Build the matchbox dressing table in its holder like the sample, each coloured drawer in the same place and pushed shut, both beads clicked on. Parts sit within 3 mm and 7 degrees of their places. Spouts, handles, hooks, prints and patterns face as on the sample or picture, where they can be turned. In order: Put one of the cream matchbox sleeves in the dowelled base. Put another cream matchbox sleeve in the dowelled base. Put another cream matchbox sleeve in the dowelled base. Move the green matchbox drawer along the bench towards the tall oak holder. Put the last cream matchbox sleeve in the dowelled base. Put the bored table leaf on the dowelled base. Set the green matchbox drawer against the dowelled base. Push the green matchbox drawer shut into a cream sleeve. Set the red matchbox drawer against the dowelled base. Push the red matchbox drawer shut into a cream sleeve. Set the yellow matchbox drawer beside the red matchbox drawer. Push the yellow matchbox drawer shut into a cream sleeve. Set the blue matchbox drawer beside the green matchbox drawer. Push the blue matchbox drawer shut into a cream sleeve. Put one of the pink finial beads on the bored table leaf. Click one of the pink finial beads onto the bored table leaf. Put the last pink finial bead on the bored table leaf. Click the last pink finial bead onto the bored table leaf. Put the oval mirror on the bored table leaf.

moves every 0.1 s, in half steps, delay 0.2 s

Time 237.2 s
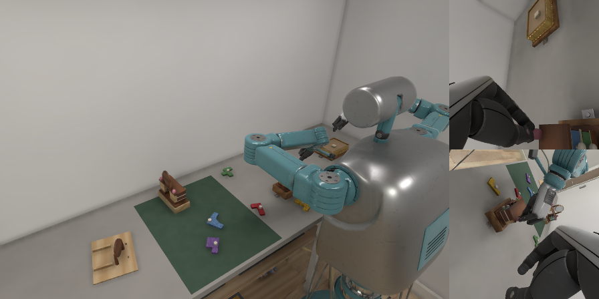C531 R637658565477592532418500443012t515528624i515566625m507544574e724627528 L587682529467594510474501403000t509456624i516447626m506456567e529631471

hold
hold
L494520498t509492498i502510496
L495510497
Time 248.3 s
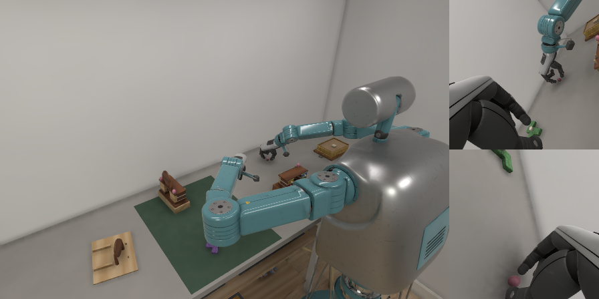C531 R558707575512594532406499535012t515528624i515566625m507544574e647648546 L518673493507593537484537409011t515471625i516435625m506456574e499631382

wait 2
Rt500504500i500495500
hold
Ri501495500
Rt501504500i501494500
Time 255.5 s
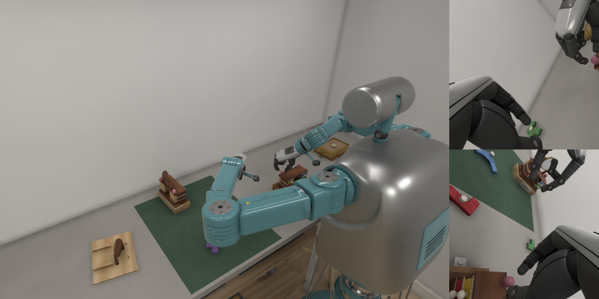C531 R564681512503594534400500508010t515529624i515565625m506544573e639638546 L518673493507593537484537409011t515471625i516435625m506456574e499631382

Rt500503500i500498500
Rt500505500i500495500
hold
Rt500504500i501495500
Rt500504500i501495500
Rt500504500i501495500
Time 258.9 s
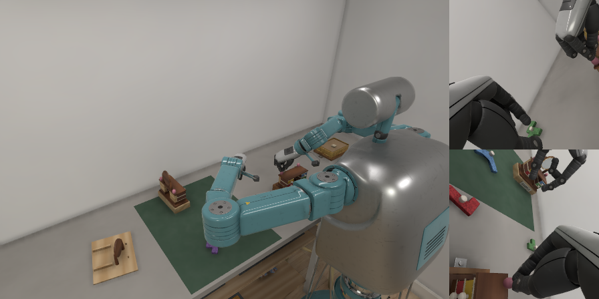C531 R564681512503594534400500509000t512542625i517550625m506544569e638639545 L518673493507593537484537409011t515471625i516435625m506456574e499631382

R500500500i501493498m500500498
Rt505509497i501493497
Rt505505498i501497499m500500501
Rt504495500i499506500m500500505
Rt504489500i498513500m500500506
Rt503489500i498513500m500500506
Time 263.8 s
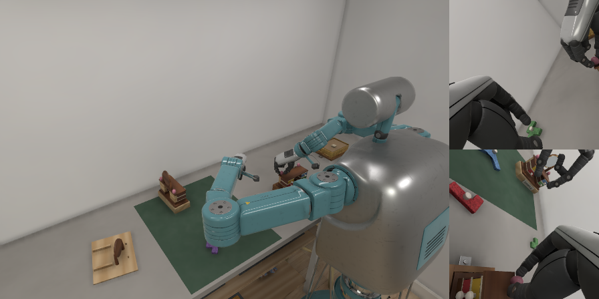C531 R564685512503594534400500509006t515532625i516561625m506544569e639640545 L518673493507593537484537409011t515471625i516435625m506456574e499631382

Rt500497500
Rt500499500m500500502
Ri500501500m500500502
Rm500500502
Rm500500502
Rm500500502
hold
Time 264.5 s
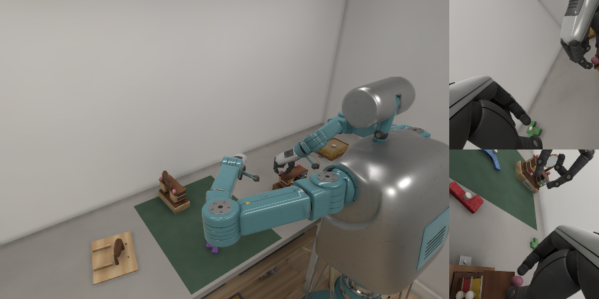C531 R564685512503594534400500509011t515529625i515565626m507544573e639640545 L518673493507593537484537409011t515471625i516435625m506456574e499631382

hold
Rm500499501 Lt500501500i499498501m500501501
Lt500509502i500488503m500500511
Lt500524502i499473502m499486534
Lt500534500i503469500m498463547
Lt500533497i503472496m498442539
Li502483496m499448519
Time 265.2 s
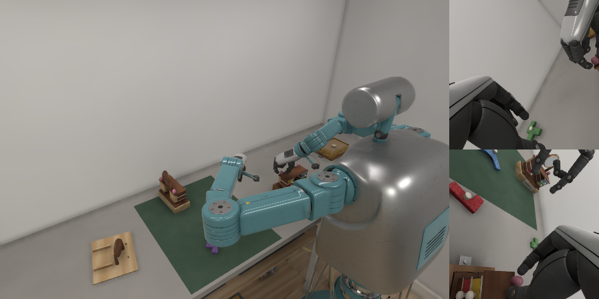C531 R564685512503594534400500509010t515529625i515565626m507543574e639640545 L518673493507593537484537409035t515485627i515417628m505453596e499631382

Li504491498m500473503
Lm500488499
hold
R502490501 L493500495499496502500t500491501i501508501m500504500
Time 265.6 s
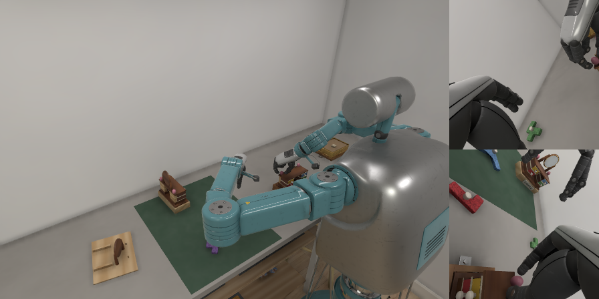C531 R564685512503594534400500509010t515529625i515565626m507543574e639640545 L518673493507593537484537409096t515512623i520395624m504398625e499631382

R503470502 L477502484498488503500t500485501i500512501m500512500
R515454518 L459504471496480502500t500485501
R538452544500498500500 L443504460495472504500t500488500m500512500
R563460564500492503500 L432504454494466505500t500488500i500506499m500512500
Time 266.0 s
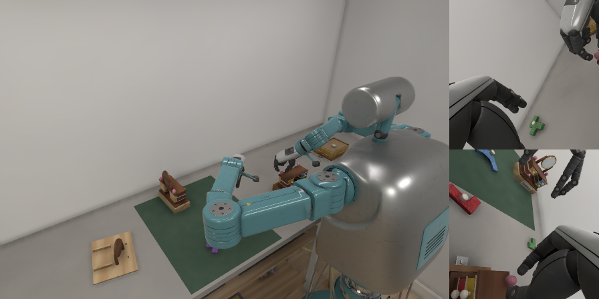C531 R565681512503594534400500508010t515529625i515565626m507543574e639639546 L515674491503593536488536408082t515501624i521405627m504403625e499631381

R583476570500484507500 L427506451491462506500t500486500i500509499m500512500
R595488569499476509500e671496518 L422506450489460505500t500487500i500510500m500512500
R602498567498470510500e693496496 L419506448489460505500t500489500i500511500m500512500
R605502566496468512500e697492470 L419506448489460505500t500491500i500512500m500512500
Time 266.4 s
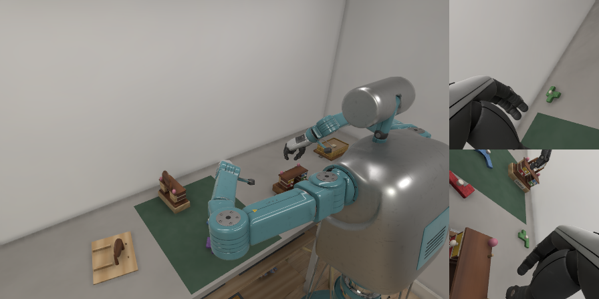C531 R578674525497594534400496500010t515529625i515565626m507543574e658635551 L500675481492595531510531406056t515487624i521414625m504417625e503630372

R605504566495466514500 L422506448490460503500t500493500i500512500m500505500
R598502562495468514500 L421506449490460503500t500498500i500505500m500505500
R587502557496472512500 L419506448490460503500t500497500i500505500m500503500
R572502551498476510500 L418506450489462502500t500499499i500502499
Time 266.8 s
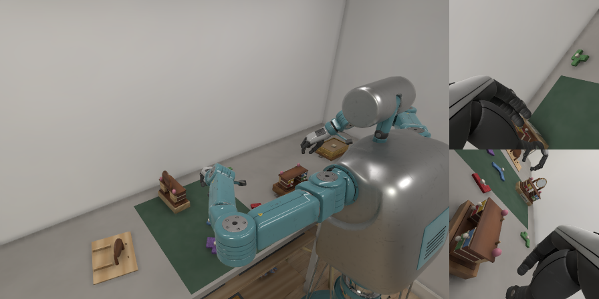C531 R599674538481594529403487477010t515529625i515565626m507543574e698633546 L483676470483596520536525410033t515476624i521428626m504428625e507628366

R554502538497482508500 L418506450490460500500t500499500i501502500
R536500525498488503500 L418506450488460499500t500498500i500502500m500501500
L418506450488460499500t501493499i500505499m500503499
R503500502500498500500 L420508451488462499500t501500500i500501500m500501500
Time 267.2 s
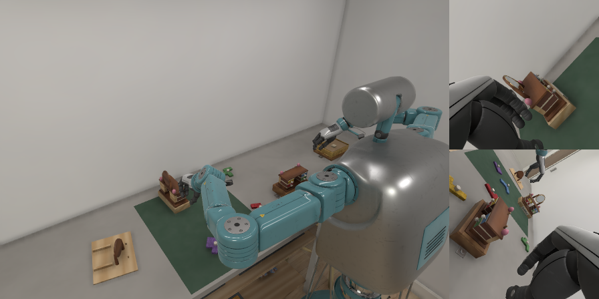C531 R612674547470593523409479464010t515529625i515565626m507543574e717631535 L466677459478597508560520423029t515475624i521431625m504431625e508628365

L420508451490462498500t500501500
L418506450491460499500
L416506449491460499500m500499500
L418506450491460496500
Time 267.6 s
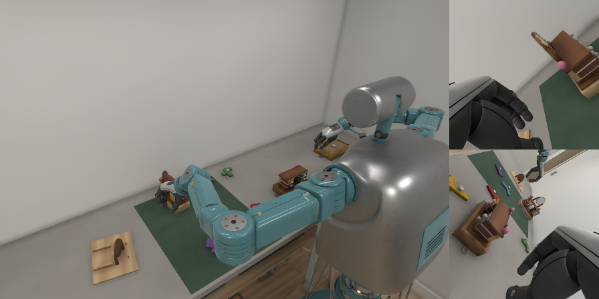C531 R613674548469593522410479462010t515529625i515565626m507543574e719631533 L449679448480598494580513441026t516473624i521432625m504433625e506628368

L418506450491462496500
L418506450491462496500
L416508449492462494500e478502548
L421506452492462494500e477496557
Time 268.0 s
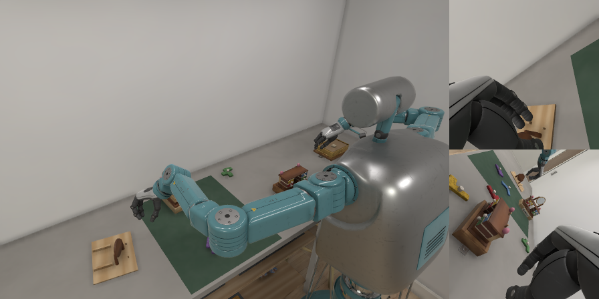C531 R613674548469593522410479462010t515529625i515565626m507543574e719631534 L430680435487598482595506468027t515474624i521432625m504432625e501630376

L428504457493466495500
L441504466495474497500
L455504473495480497500
L471502482496486499500
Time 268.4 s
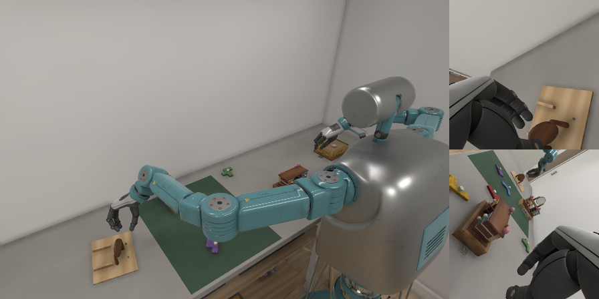C531 R613674548469593522410479462010t515529625i515565626m507543574e718631534 L417681426496597476599501490027t515474624i521432625m504432625e498630385

L486500492
hold
hold
L500500500
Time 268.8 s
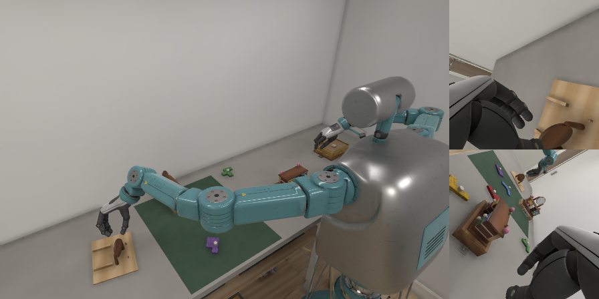C531 R613674548469593522410479462010t515529625i515565626m507543574e719631534 L412682423499597474600500498027t515474624i521432625m504432625e496630393

hold
hold
hold
L497500500
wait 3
L501514496
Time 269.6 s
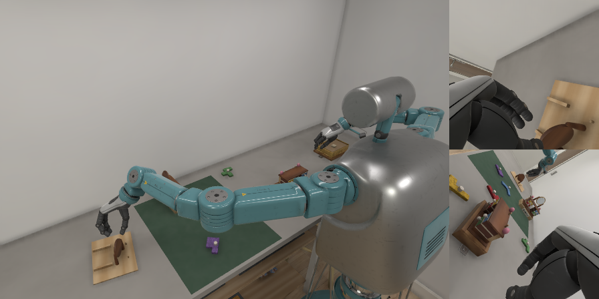C531 R613674548469593522410479462010t515529625i515565626m507543574e719631534 L411682423499597474600500498027t515474624i521432625m504432625e496630393

L499530492
L497538490
L497538493501498498500
L500532497
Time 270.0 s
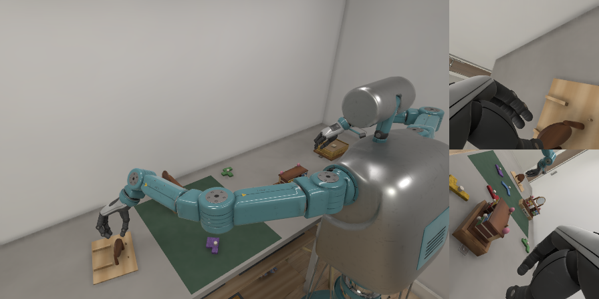C531 R613674548469593522410479462010t515529625i515565626m507543574e719631534 L411685422499597474600500498027t515474624i521432625m504432625e496631393

L501528498
L501526498
L500522500
L500514500
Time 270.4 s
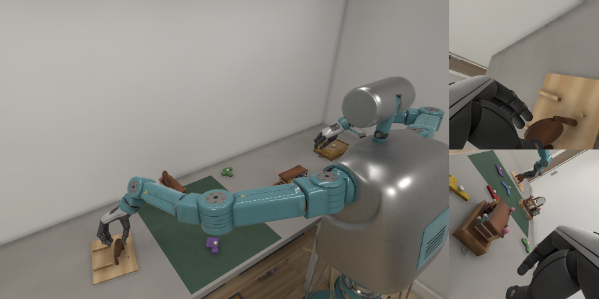C531 R613674548469593522410479462010t515529625i515565626m507543574e719631534 L411692422500597474600500499027t515474624i521432625m504432625e496633393

hold
hold
hold
Lt500496500i500505500m500505500
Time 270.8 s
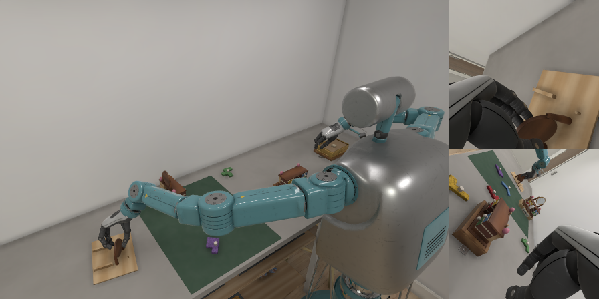C531 R613674548469593522410479462010t515529625i515565626m507543574e719631534 L411695421500597474600500499027t515474624i521432625m504432625e496634394

hold
Lt500496500i500505500m500505500
Lt500496500i500505500m500505500
Li500505500m500505500
Lt500497500i500505500m500505500
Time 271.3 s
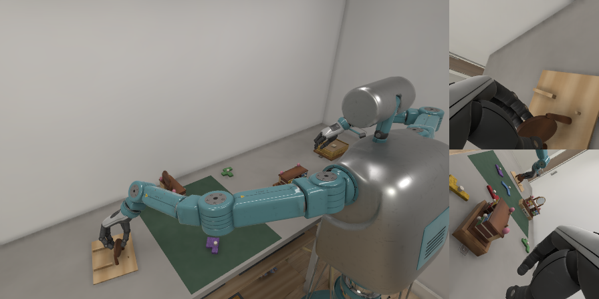C531 R613674548469593522410479462010t515529625i515565626m507543574e719631534 L411695421500597474600500499018t515470624i521437625m504437625e496634394

Lt500496500i500505500m500505500
Li500505500m500505500
Lt499496500i500505500m500505500
Lt499496500i500506500m500505500
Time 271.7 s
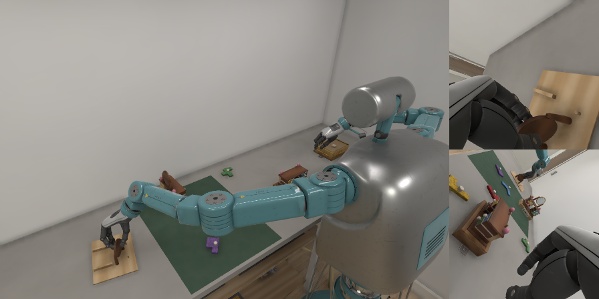C531 R613674548469593522410479462010t515529625i515565626m507543574e719631534 L411695421500597474600500499010t516467624i521442626m504442625e496634394

Lt500496500m500504500
Lt500498499i500502499m500501499
Lt501493497i499504497m500501498
Lt501489496i499506497m501502498
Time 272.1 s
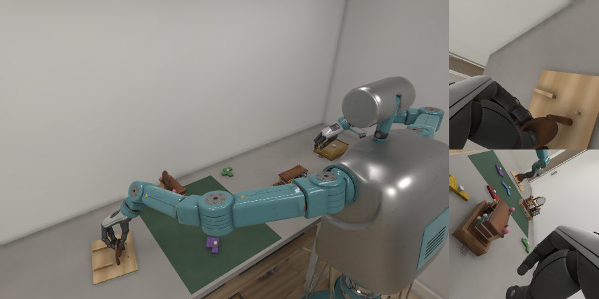C531 R613674548469593522410479462010t515529625i515565626m507543574e719631534 L411695421500597474600500499003t515465625i521447626m504447626e496634394

hold
Lm500504499
Li500507497
Lm500504498
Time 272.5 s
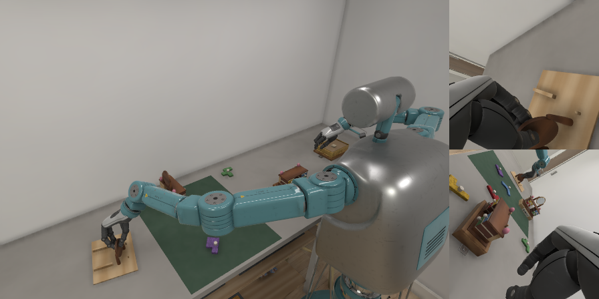C531 R613674548469593522410479462010t515529625i515565626m507543574e719631534 L411695421500597474600500499001t515463624i521447625m504446625e496634394

hold
L500498500
L500484500
L502470501500502500500
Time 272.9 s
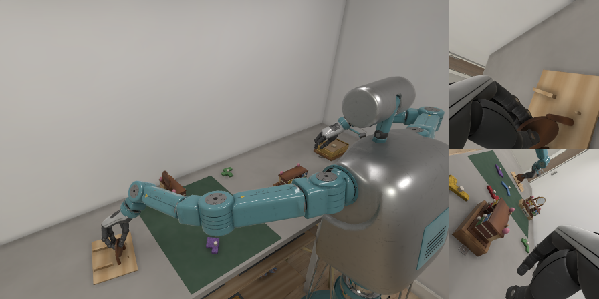C531 R613674548469593522410479462010t515529625i515565626m507543574e719631534 L411695421500597474600500499001t515463624i521447625m504447625e496634394

L510462507500510500500
L522462513500520500500
L535466520500528500500
L543470523500534500500
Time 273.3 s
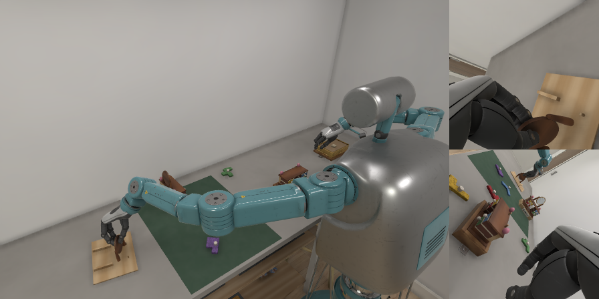C531 R613674548469593522410479462010t515529625i515565626m507543574e719631534 L412689422499597474600500494001t515463624i521447625m504447625e497632389

L546472525500538500500
L546472528500540500500
L548472529500540500500
L549472527500540500500
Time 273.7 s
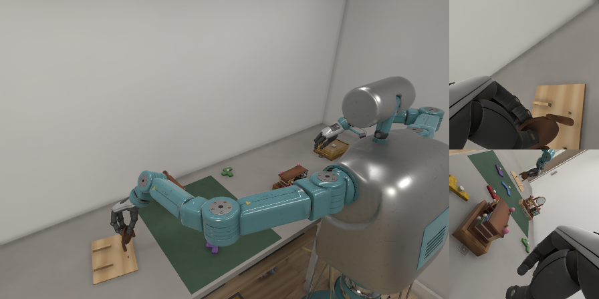C531 R613674548469593522410479462010t515529625i515565626m507543574e719631534 L420683427493597475596500473001t515463624i521447625m504447625e499630381

L548472526500540500500
L548474526501540498500
L548474526501540498500
L548472526500540500500
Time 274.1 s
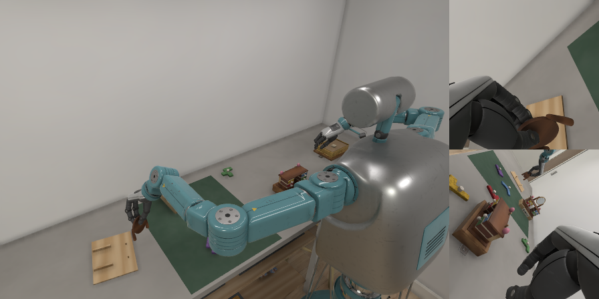C531 R613674548469593522410479462010t515529625i515565626m507543574e719631534 L431677433484596478582501443001t515463624i521447625m504447625e503628372

L548472526500540500500
L546474528501540498500
L548476529501540498500
L551478528500540500500
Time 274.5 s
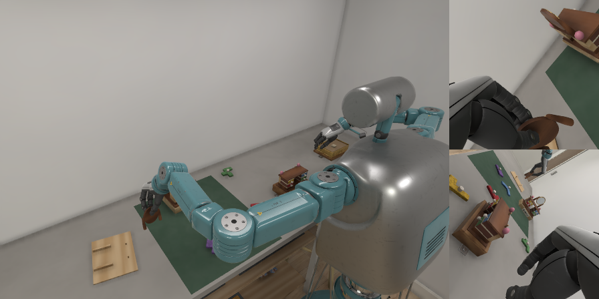C531 R613674548469593522410479462010t515529625i515565626m507543574e719631534 L441671439479596484563501422001t515463624i521447625m504447625e506627367

L554480528500540500500t502491497i499506498
L554482531501540498500
L557486533501540498500
L559488534501540498500
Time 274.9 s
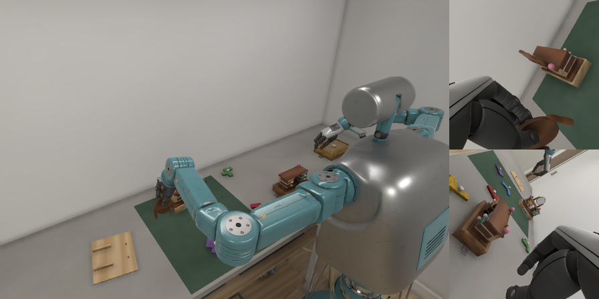C531 R613674548469593522410479462010t515529625i515565626m507543574e719631534 L450667444475596490541501409001t515463624i521447625m504447625e507627366

L561492535500540500500
L564494538500540500500
L567498540501540498500
L568498538501540498500
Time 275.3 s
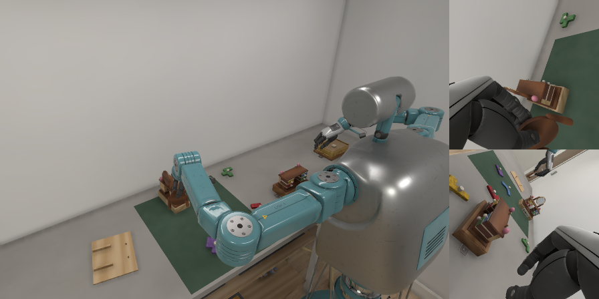C531 R613674548469593522410479462010t515529625i515565626m507543574e719631534 L464664453473596499510501400001t516463624i521447625m504447625e507627366

L568500538501540498500
L568500538500540500500
L569500541500540500500
L569500541501540498500
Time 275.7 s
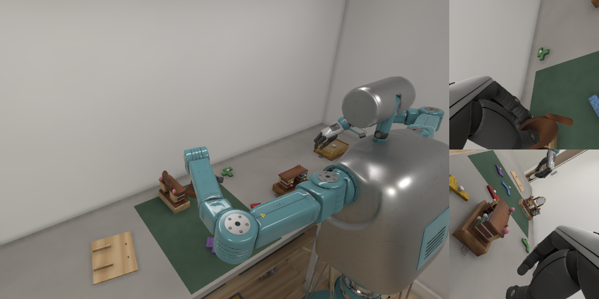C531 R613674548469593522410479462010t515529625i515565626m507543574e719631534 L478664461474596507481502402001t516463624i521447625m504447625e505627368

L569500541501540498500
L562500536501538498500
L540502523500524500500
L516502509
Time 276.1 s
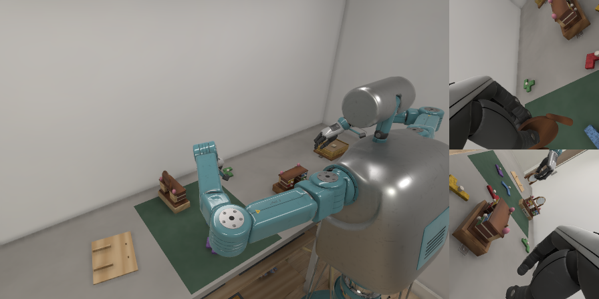C531 R613674548469593522410479462010t515529625i515565626m507543574e719631534 L491664469477596513457502410001t516463624i521447625m504447625e503627373

L502500501
L500500500501500498500
hold
hold
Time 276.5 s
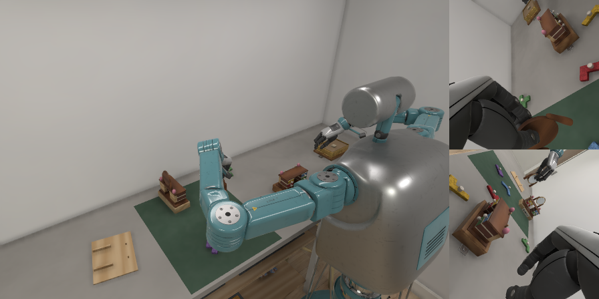C531 R613674548469593522410479462010t515529625i515565626m507543574e719631534 L496664472479596516447502415001t516463624i521447625m504447625e501628376

L526500516500516500500
L553500532500532500500
L568500543500540500500
L569500541500540500500
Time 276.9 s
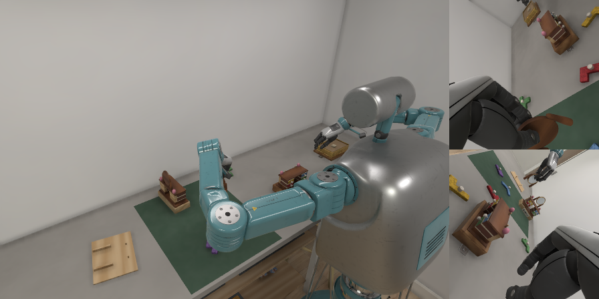C531 R613674548469593522410479462010t515529625i515565626m507543574e719631534 L498664473480596517444503417001t516463624i521447625m504447625e501628377

L569500541500540500500
L567500540500540500500
L567500540501540498500
L566500539501540498500e489502571
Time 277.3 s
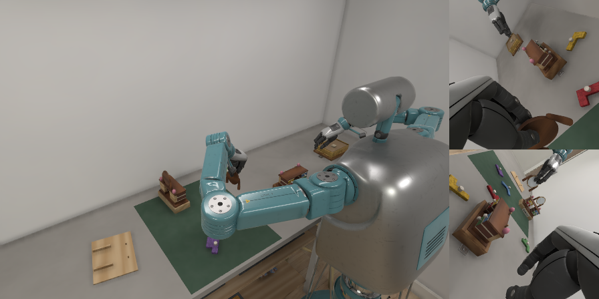C531 R613674548470593522410479462010t515529625i515565626m507543574e719631534 L512664482485596522423503436001t516463624i521447625m504447625e497630388

L563500539501540498500
L560498537500540500500
L558500536500540500500
L556500535501540498500
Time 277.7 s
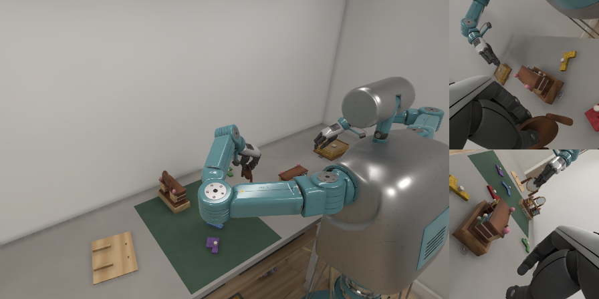C531 R613674548470593522410479462010t515529625i515565626m507543574e719631534 L526664490493596526408503461001t516463624i521447625m504447625e495631403

L555500534501540498500
L551500531500540500500
L550500530500540500500
L547500531500540500500e520498573
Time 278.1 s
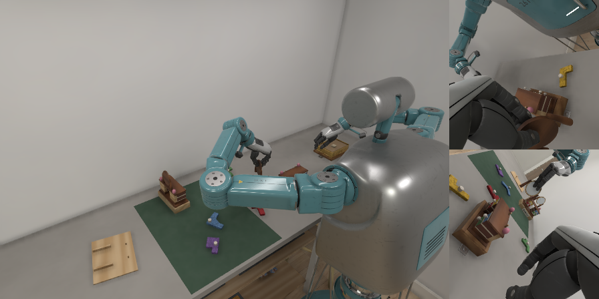C531 R613674548470593522410479462010t515529625i515565626m507543574e719631534 L538664497501596527401504489001t516463624i521447625m504447625e495633419

L545500529500540500500e524496570
L544500528500540500500e528498571
L545500527500540500500e533502572
L544500528500538500500e535496569
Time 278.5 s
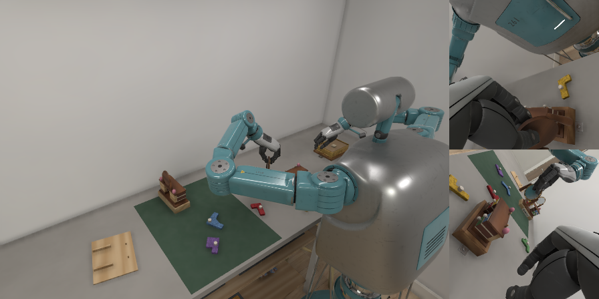C531 R613674548469593522410479462010t515529625i515565626m507543574e719631534 L548664503509596525402504518001t516463624i521447625m504447625e499633434

L545500529500538500500
L545500529500540500500
L545500529500540500500
L545500529500540500500
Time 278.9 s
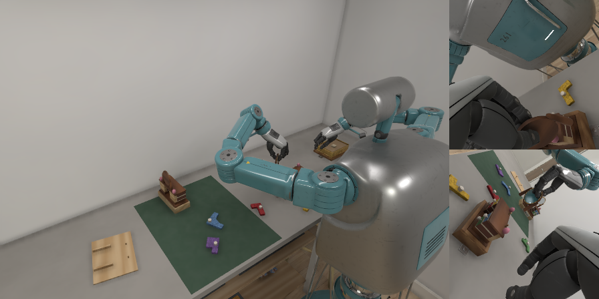C531 R613674548470593522410479462010t515529625i515565626m507543574e719631534 L559664510516596521413504549001t516463624i521447625m504447625e509632453

L544500528500540500500
L544500528500538500500
L540502526500534500500
L534506521500530500500e554480541
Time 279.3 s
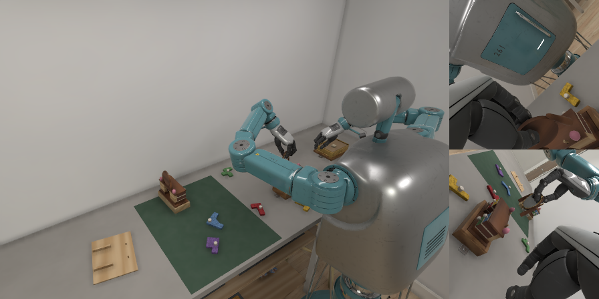C531 R613674548470593522410479462010t515529625i515565626m507543574e718631534 L568664515522596516428505569001t516463624i521447625m504447625e519632463

L524516514500520500500t500492497i500507497m500503499e536480525
L513522509502510501500e520492514
R500500500 L505518503
L500508500500502500500
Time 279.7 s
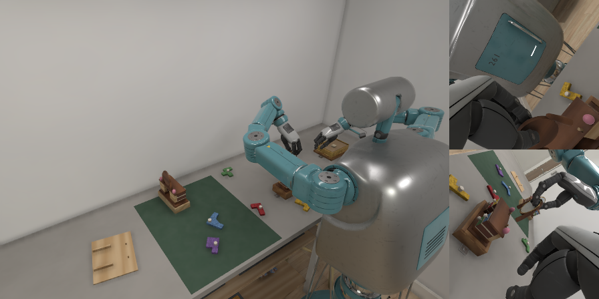C531 R613674548469593522410479462010t515529625i515565626m507543574e719631534 L575665519525596510444505583001t516463624i521447625m504447625e530628472

hold
hold
hold
L499506502502496497500
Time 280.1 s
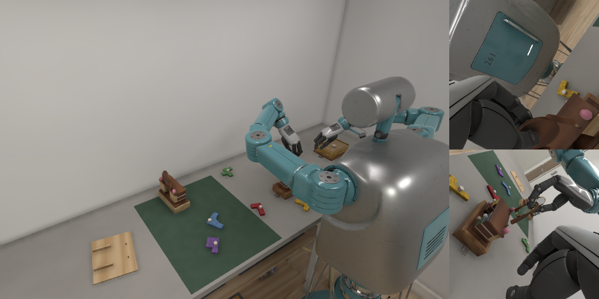C531 R613674548469593522410479462010t515529625i515565626m507543574e719631534 L575668520525596510446505584001t515463624i522448625m504447625e531629472

L497510500502494494500
L497512500502496494500
L500510500
L500508500
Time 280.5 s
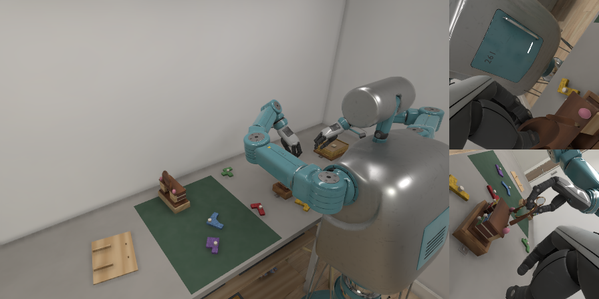C531 R613674548469593522410479462010t515529625i515565626m507543574e719631533 L575669520527596511444506583001t515463624i522448625m504447625e530630472

L500508500
L500508500
L500508500
Lt502491497
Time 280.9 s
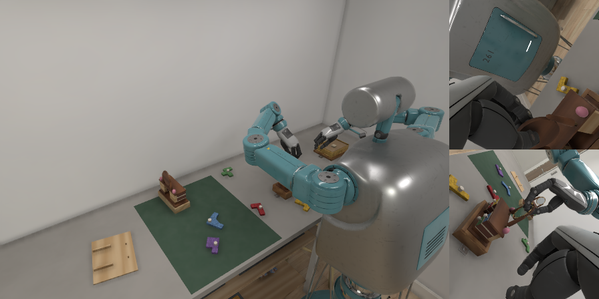C531 R613674548469593522410479462010t515529625i515565626m507543574e719631533 L575671520528595512444506583001t515463624i522448625m504447625e529632471

hold
hold
L500504500
L500506500
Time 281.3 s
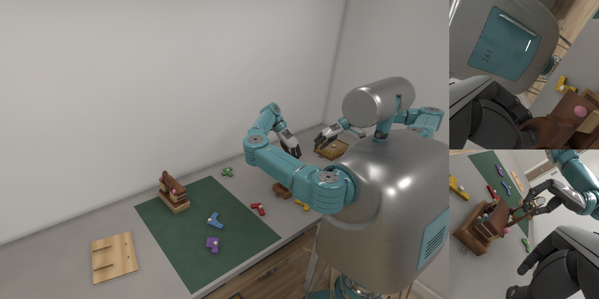C531 R613674548469593522410479462010t515529625i515565626m507543574e719631533 L575672520528595512444506583001t516463624i522447625m504447625e529632471

L500508500
L499510502498498499500
L499510502
L500510500
